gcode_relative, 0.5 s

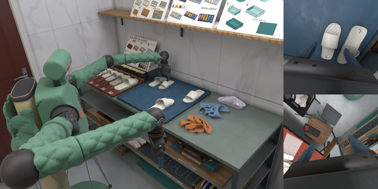R 491 -553 275, 0 0 -100, 0 100 0, 110. L 890 565 97, 0 0 -100, -55 83 0, 89. Base. Camera 296 -1325 1043, 17 86 -49, 97 -23 -8

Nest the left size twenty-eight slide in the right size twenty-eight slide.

T2 G91 G1 X0.5 Y2.0 Z-32.1
